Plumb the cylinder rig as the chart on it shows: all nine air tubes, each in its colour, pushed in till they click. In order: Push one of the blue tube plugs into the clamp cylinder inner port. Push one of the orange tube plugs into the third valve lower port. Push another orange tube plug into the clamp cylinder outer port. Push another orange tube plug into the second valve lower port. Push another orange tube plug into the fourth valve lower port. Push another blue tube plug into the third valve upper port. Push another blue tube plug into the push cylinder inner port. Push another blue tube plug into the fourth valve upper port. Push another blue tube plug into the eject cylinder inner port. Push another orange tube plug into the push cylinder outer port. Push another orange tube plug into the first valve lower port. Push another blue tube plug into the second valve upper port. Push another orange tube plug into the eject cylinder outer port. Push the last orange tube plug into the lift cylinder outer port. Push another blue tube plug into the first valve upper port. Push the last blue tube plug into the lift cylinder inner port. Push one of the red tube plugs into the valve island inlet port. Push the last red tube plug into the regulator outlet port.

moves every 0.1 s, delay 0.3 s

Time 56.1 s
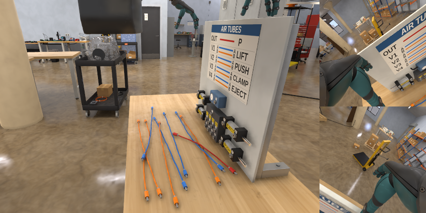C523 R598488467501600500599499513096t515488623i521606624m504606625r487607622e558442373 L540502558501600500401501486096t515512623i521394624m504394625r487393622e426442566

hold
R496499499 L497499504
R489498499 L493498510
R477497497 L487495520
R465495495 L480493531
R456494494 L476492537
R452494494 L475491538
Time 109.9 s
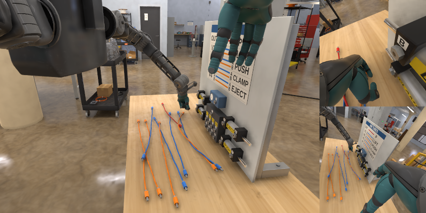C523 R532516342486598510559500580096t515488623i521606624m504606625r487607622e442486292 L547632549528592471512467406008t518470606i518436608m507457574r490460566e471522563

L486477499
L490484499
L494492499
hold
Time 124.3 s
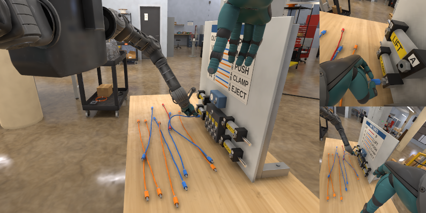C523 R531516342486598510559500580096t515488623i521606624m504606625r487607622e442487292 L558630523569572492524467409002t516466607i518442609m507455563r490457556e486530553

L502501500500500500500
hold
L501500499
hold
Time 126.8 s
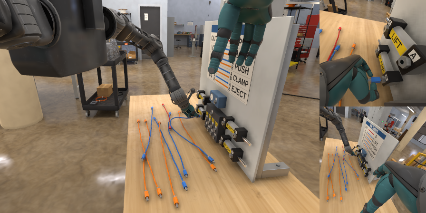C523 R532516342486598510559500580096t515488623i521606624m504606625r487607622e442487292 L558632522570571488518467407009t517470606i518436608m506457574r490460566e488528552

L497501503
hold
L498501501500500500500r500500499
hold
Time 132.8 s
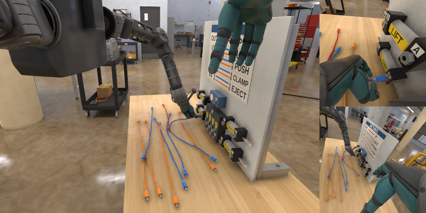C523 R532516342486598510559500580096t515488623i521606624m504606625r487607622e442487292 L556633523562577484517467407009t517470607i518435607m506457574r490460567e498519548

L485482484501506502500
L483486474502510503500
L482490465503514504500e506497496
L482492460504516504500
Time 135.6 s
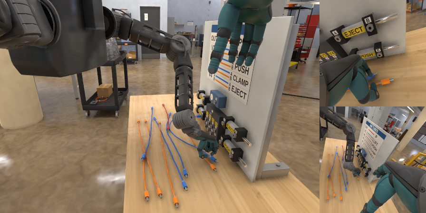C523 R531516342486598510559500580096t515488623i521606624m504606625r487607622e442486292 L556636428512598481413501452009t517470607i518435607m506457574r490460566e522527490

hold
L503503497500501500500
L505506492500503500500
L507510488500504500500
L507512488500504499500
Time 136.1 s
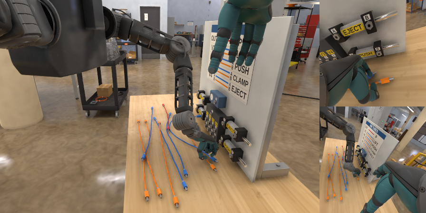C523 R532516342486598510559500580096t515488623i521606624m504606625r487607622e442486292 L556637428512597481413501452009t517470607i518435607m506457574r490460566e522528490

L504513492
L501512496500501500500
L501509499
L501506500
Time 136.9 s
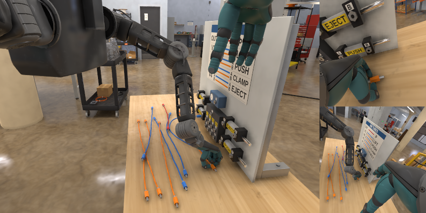C523 R532516342486598510559500580096t515488623i521606624m504606625r487607622e442486292 L559645423511597481410502457009t517470607i518435607m506457574r490460566e519534483

hold
Li501505500
Lt500502500i500501499
Lt501494496i502509495m500500498r500499498
Lt502485491i503516490m500500497r500500497
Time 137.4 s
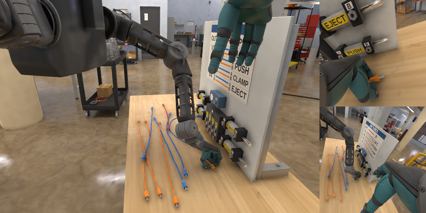C523 R532516342486598510559500580096t515488623i521606624m504606625r487607622e442486292 L559645423511597480410502457004t517467607i518438609m507457574r490460566e519534483

Lt503479487i504519487m500500497r500500497
Li503517489m500500497r500500497
Lt502478486i502519488m500500497r500500497
Lt502479487m500500497r500500497
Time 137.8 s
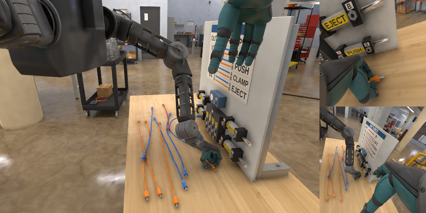C523 R532516342486598510559500580096t515488623i521606624m504606625r487607622e442486292 L559645423511597480410502457002t518466606i519442607m507457572r490460565e519534483

Lm500500497r500500497
Lm500500497r500499497
hold
Li503520487m500500497r500499498
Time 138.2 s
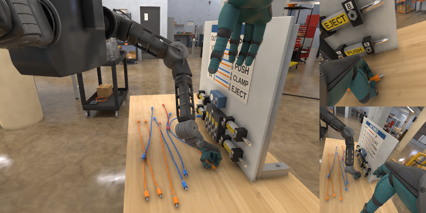C523 R532516342486598510559500580096t515488623i521606624m504606625r487607622e442486292 L559645423511597481410502457001t518465606i519442607m507456569r490460561e519534483

L500499500
L500494500
L499488501500499500500t502479486m500499499r500499499
L495480505499496500500
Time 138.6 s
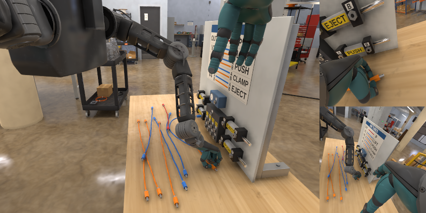C523 R532516342486598510559500580096t515488623i521606624m504606625r487607622e442486292 L559645423511597481410502457001t518465606i519442607m507456565r490459558e519534483

L487475512499492501500
L479474521498486502500
L473476528498481502500
L471477533498478502500
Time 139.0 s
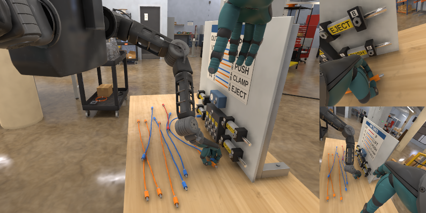C523 R532516342486598510559500580096t515488623i521606624m504606625r487607622e442486292 L558640424512597480411501454001t518465606i519442608m507456563r490458556e521531486

L473480536497476502500
L481485540497474501500
L488490542497473501500
L492494543496473501500
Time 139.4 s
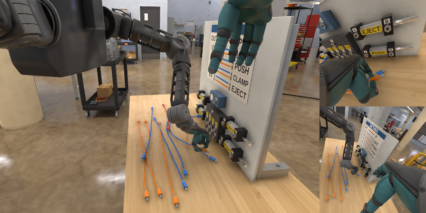C523 R532516342486598510559500580096t515488623i521606624m504606625r487607622e442486292 L548629435515597480426497433001t518464606i519442608m507455563r490457556e522525497

L495499543496473501500
L500506543497473500500
L504514541497474499500e491503521
L508521540497475499500
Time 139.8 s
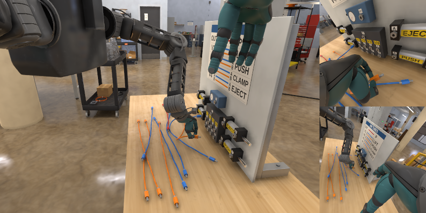C523 R532516342486598510559500580096t515488623i521606624m504606625r487607622e442486292 L542624453521596481457492410001t518464606i519442608m507455563r490457556e520525511

L511523537497478499500
L516521529498484499500
L520517519499490499500
L522513509499495500500
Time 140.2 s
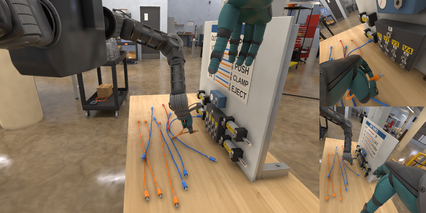C523 R532516342486598510559500580096t515488623i521606624m504606625r487607622e442487292 L543629471529595485495486401001t518464606i519442608m507455563r490457556e515526521

L522510504
L517506502
L510504501500500499500
hold
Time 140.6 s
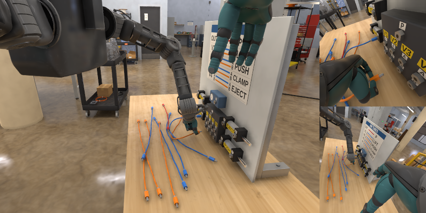C523 R532516342486598510559500580096t515488623i521606624m504606625r487607622e442487292 L551637480532594489512484402001t519465606i519442608m507455563r490457556e514529522

hold
hold
L505501501500499500500
L509502500
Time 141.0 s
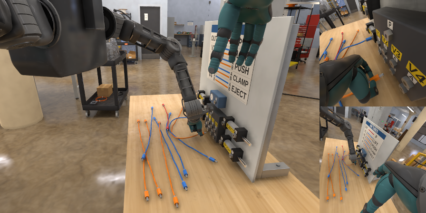C523 R532516342486598510559500580096t515488623i521606624m504606625r487607622e442487292 L556639481533594488512484402001t518465606i519442608m507455563r490457556e514531520

L510502500500499501500
L510502500500499501500
L509501501
L507500500
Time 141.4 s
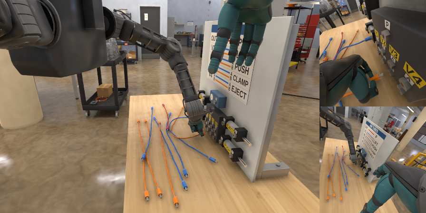C523 R532516342486598510559500580096t515488623i521606624m504606625r487607622e442487292 L558639481533594489513483402001t518465606i519442608m507455563r490457556e514531519

L506498500
L505496501
L504496502
L504496502500500499500
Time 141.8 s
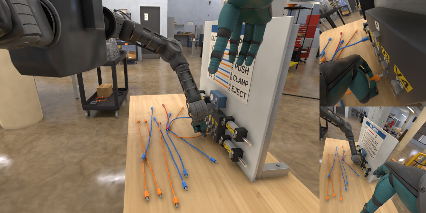C523 R532516342486598510559500580096t515488623i521606624m504606625r487607622e442487292 L562640481532594489514484402001t518465606i519442608m507455563r490457556e515531517

L504496501
hold
hold
hold
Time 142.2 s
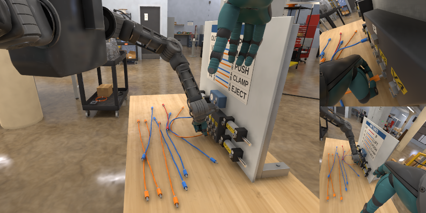C523 R531516342486598510559500580096t515488623i521606624m504606625r487607622e442487292 L563639481532594489514483402001t518464606i519441608m507455563r490457556e515531518

L504497501
L506496501500499499500
L509495502
L511495502500500498500
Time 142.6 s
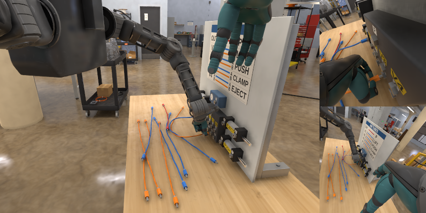C523 R531516342486598510559500580096t515488623i521606624m504606625r487607622e442487292 L563638481532594489514483402001t518464606i519441608m507455563r490457556e515531518

L512495502500500498500
L514494502
L515494502500499498500
L516495502
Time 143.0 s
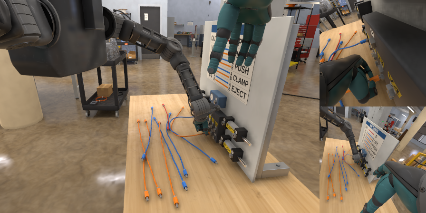C523 R531516342486598510559500580096t515488623i521606624m504606625r487607622e442487292 L564638482533594489514483402001t516464606i519441609m507455563r490457556e515530518

L517495502t508480486i505521484r500499500
L515495503
L515495503500500498500t507481487i505521484
hold
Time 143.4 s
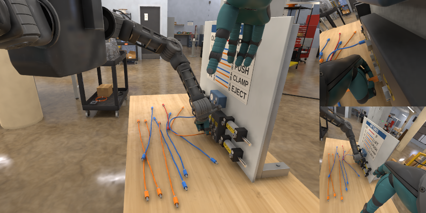C523 R531516342486598510559500580096t515488623i521606624m504606625r487607622e442487292 L566638482534594489515483403001t513464606i519441609m507455563r490457556e515530517

L510497502500500499500
L504499501500500501500
L499501500500501501500
L496503500500501502500
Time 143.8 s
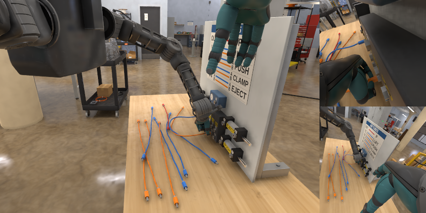C523 R531516342486598510559500580096t515488623i521606624m504606625r487607622e442487292 L567638482534593489515483403001t513464606i518441609m507455563r490457556e515530517

L496503500
hold
hold
Lt502489494i502511493
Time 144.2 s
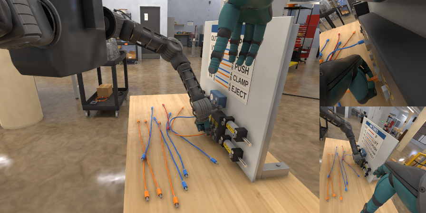C523 R532516342486598510559500580096t515488623i521606624m504606625r487607622e442487292 L566638482532594488514483402001t515464606i518441608m507455563r490457556e515531517

Lt499500500i500501500
L496502500t500502500i500498500
Lt500504500i500496500
Lt500505501i500495500
hold
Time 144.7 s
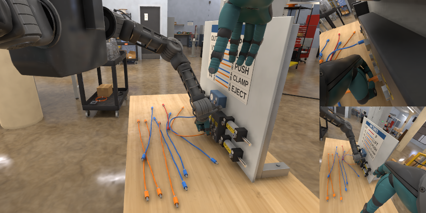C523 R532516342486598510559500580096t515488623i521606624m504606625r487607622e442487292 L566638482532594488514483402002t515465606i518441608m507455563r490457556e515531517

Lt500501500m500501502r500501502
Lt502500500m500501506r500501505
Lr500501505
Lt502500500m500500506r500501505
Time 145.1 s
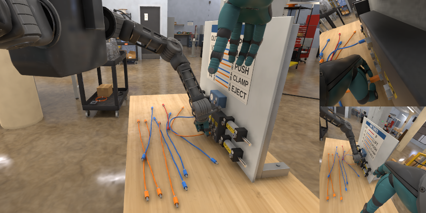C523 R532516342486598510559500580096t515488623i521606624m504606625r487607622e442487292 L565638482532594488514483402009t515470607i518436608m507455563r490457556e515531517

Li499500499m500500505r500501504
Lm500500504r500502504
L498499499
L495498499m500500501
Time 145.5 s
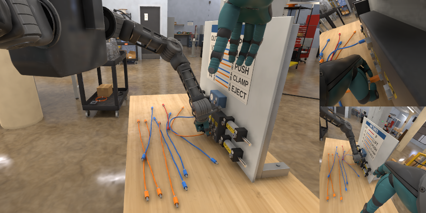C523 R532516342486598510559500580096t515488623i521606624m504606625r487607622e442487292 L565638482532594489514483402009t517470606i518436608m507457571r490458562e515531517

L492493499
L488487499
L484482503500499500500
L480480510500497500500
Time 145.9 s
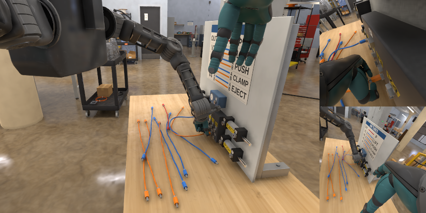C523 R532516342486598510559500580096t515488623i521606624m504606625r487607622e442487292 L564638481532594489514483402009t517470606i518436608m507457574r490460566e515531518

L475480520500495500500
L470483530500492500500
L468486536500491501500e483485534
L466487538500490501500e480485534
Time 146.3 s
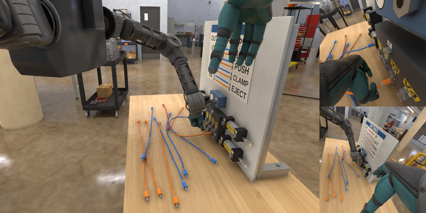C523 R532516342486598510559500580096t515488623i521606624m504606625r487607622e442487292 L556630484532594489517483403009t517470606i518436608m507457574r490460566e514526524

L468488539500490500500e477486533
L471491542501489500500
L478495545500489501500
L485500548500488501500
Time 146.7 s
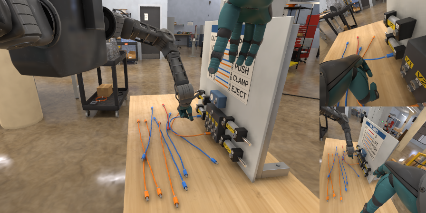C523 R532516342486598510559500580096t515488623i521606624m504606625r487607622e442487292 L542624500533594493530483406009t517470606i518436608m507457574r490460566e506520539

L490503551500488501500
L493505552500488500500
L494506552500488500500
L496506552500488501500
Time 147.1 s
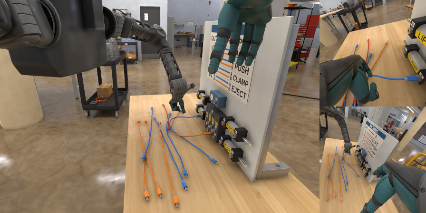C523 R531516342486598510559500580096t515488623i521606624m504606625r487607622e442486292 L533622520533594499546483413009t517470606i518436608m507457574r490460566e495515552

L501505551500488500500
L506505550500488500500
L510506549500488500500
L515506549500489500500
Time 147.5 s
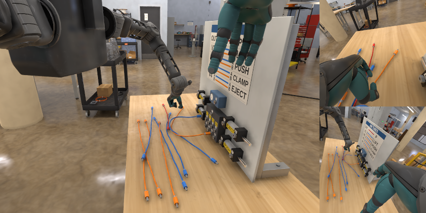C523 R531516342486598510559500580096t515488623i521606624m504606625r487607622e442486292 L530625543532595505561483423009t517470606i518436608m507457574r490460566e485512559

L516507547500490500500
L515508545500490500500e512505493
L512512537500491500500
L510516526500494500500
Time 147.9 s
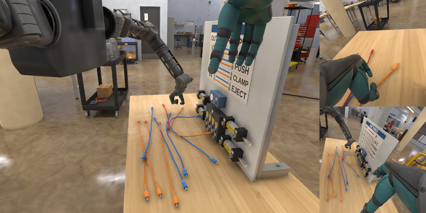C523 R532516342486598510559500580096t515488623i521606624m504606625r487607622e442486292 L535627565531595510574483434009t517470606i518436608m507457574r490460566e482511561

L504518514
L501515506501499500500
L500510502
hold
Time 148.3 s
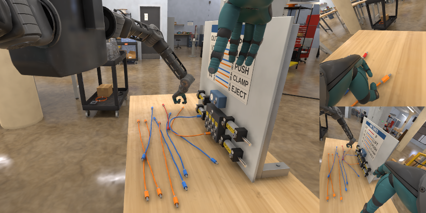C523 R532516342486598510559500580096t515488623i521606624m504606625r487607622e442486292 L540633579529595513580483443009t517470606i518436608m507457574r490460566e488515557

L500501499
hold
hold
hold
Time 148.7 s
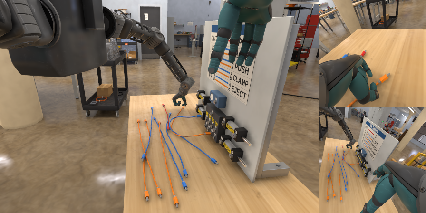C523 R532516342486598510559500580096t515488623i521606624m504606625r487607622e442486292 L540636580529595514581483443009t517470606i518436608m507457574r490460566e490518555

L502503504
L505506508500501500500
L507510512500502500500
L508512513500502500500
L505513509
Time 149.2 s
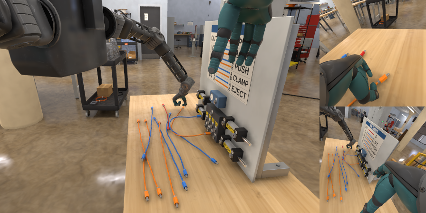C523 R532516342486598510559500580096t515488623i521606624m504606625r487607622e442486292 L541637581529595514581483443009t517470606i518436608m507457574r490460566e491519554

L503512503
L501510501
L500507500
hold
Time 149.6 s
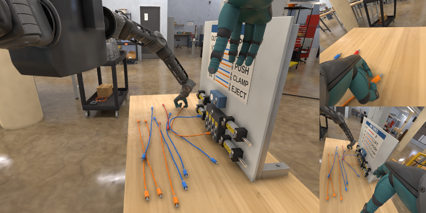C523 R532516342486598510559500580096t515488623i521606624m504606625r487607622e442486292 L543643585529595513579484442009t517470606i518436608m507457574r490460566e493524550

Li500500501
hold
L500501500500501499500i500499501
hold
hold
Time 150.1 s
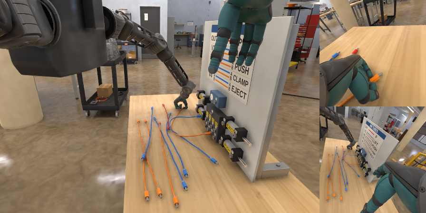C523 R532516342486598510559500580096t515488623i521606624m504606625r487607622e442486292 L543645585529595514580484442008t517470606i518437607m507457574r490460566e494526548

Lt500495500i500504501
hold
Li500504501
Lt501499499i501503499
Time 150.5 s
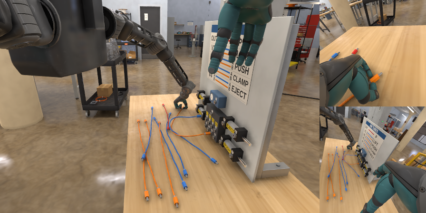C523 R532516342486598510559500580096t515488623i521606624m504606625r487607622e442486292 L543645585530595514579484441008t517470606i518437607m507457574r490460566e494526549

Lt502490494i502510494m500500498r500499498
L501502498t503482489i504517489m500500497r500500497
Lt503480488i504518488m500500497r500500497
Lt503479487i504519489m500500497r500500497
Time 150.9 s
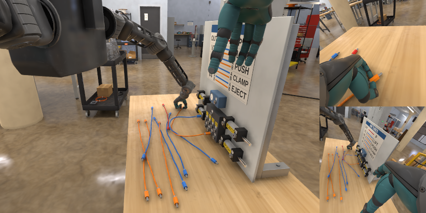C523 R532516342486598510559500580096t515488623i521606624m504606625r487607622e442486292 L543645586530594514579484441003t517467606i518440608m507457574r490460566e494526549

Lm500500497r500500497
Lm500500497r500500497
Lm500500497r500499497
L501501498
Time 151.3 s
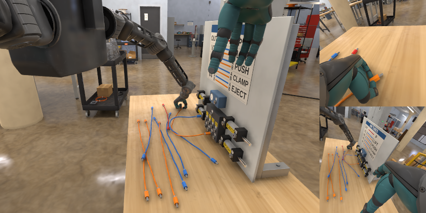C523 R532516342486598510559500580096t515488623i521606624m504606625r487607622e442486292 L543645586530594514579484441001t518465606i518442606m507457569r490460561e494526549

L501497498m500500497r500499498
L500492498
L496484498500501500500t503481487i504518489m500499498r500499498
L491478495500503500500t502485490i503514492m500499498r500499498
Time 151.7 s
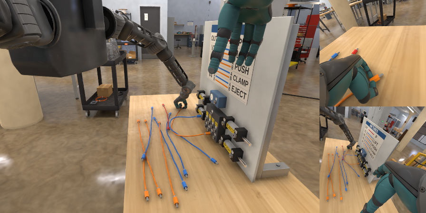C523 R532516342486598510559500580096t515488623i521606624m504606625r487607622e442486292 L543644586530594513579483441001t518465606i518441607m507457566r490459558e494526549

L483475488499507499500t501489493i502510495m500499498r500499498
L475474482498511499500t501490493m500499498r500499499
L470475477497513499500t501487492i502512493m500499499
L471478473496515498500t502485491i503514492
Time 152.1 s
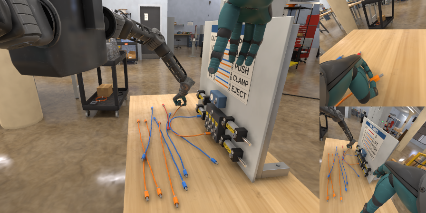C523 R532516342486598510559500580096t515488623i521606624m504606625r487607622e442486292 L541637583531594512577483438001t518465607i518442607m507456563r490458556e491520554

L479481470496519498500t502483489i503515490m500500501
L489485468496521498500t503481488i504517489
L501491466495523499500t503479486i504519487r500500501
L509498465494524499500
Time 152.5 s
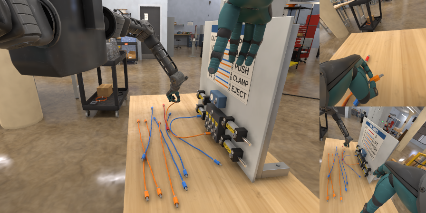C523 R532516342486598510559500580096t515488623i521606624m504606625r487607622e442486292 L529627572534594501562478424002t517465606i518442607m507455562r490457555e475508564

L517505467494524499500
L522511471495522500500t502483489i503516490
L525513479496516500500t502487492i502512493m500500498r500499499
L526513488497510500500t501491495i501509496m500500499
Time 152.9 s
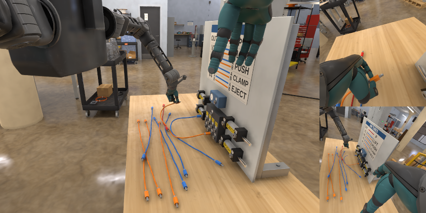C523 R532516342486598510559500580096t515488623i521606624m504606625r487607622e442486292 L530624557533593482532471410002t517465606i519442607m507455563r490457556e468505567

L524512496499505500500t502489493i502511494r500500499
L522510500t502491494i502509495
L516507502m500500501r500501500e516504492
L510504502t501491495e510501495
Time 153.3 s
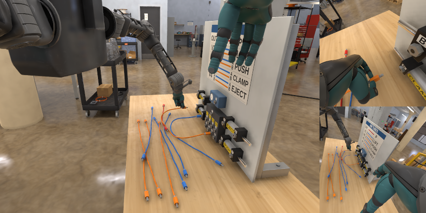C523 R532516342486598510559500580096t515488623i521606624m504606625r487607622e442486292 L541630549527592471512467406002t517465606i518442608m507455561r490456555e476509564

L505501501r500500501
hold
L500500500
hold
